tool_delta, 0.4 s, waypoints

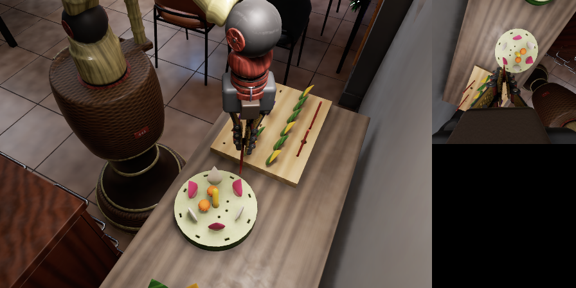R 55 538 411, 1 100 1, -100 1 -4, 6. Base. Camera 1640, -1 80 60, 100 1 0

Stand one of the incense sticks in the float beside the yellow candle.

R530530571499501500501 B500500500
